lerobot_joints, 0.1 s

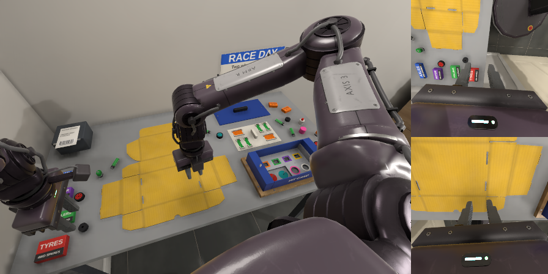R joints 110 47 -124 116 -67 4 -12, 417 -204 113, 0 -1 -100, -21 -98 1, 29. L joints 131 27 -129 117 -59 24 -115, 424 123 211, 0 0 -100, -95 33 0, 35. Torso joints 724. Base. Head -35 47. Camera 119 -40 654, 56 -39 -73, -57 -82 0
{"right_j1.pos": 109.9, "right_j2.pos": 46.8, "right_j3.pos": -124.1, "right_j4.pos": 116.1, "right_j5.pos": -67.1, "right_j6.pos": 3.6, "right_j7.pos": -11.9, "right_grip.pos": 26, "left_j1.pos": 131.5, "left_j2.pos": 27.1, "left_j3.pos": -128.9, "left_j4.pos": 116.9, "left_j5.pos": -58.7, "left_j6.pos": 24.4, "left_j7.pos": -115.1, "left_grip.pos": 32, "t1.pos": 723.7, "forward.pos": 0.0, "left.pos": 0.0, "turn_left.pos": 0.0, "pan.pos": -34.6, "tilt.pos": 47.2}

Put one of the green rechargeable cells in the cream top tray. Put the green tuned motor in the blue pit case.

{"right_j1.pos": 109.9, "right_j2.pos": 47.0, "right_j3.pos": -124.1, "right_j4.pos": 116.3, "right_j5.pos": -67.1, "right_j6.pos": 3.6, "right_j7.pos": -11.9, "right_grip.pos": 26, "left_j1.pos": 131.5, "left_j2.pos": 27.1, "left_j3.pos": -128.8, "left_j4.pos": 117.0, "left_j5.pos": -58.7, "left_j6.pos": 24.4, "left_j7.pos": -115.0, "left_grip.pos": 32, "t1.pos": 723.7, "forward.pos": 14.1, "left.pos": -36.7, "turn_left.pos": -2.0, "pan.pos": -34.6, "tilt.pos": 47.2}
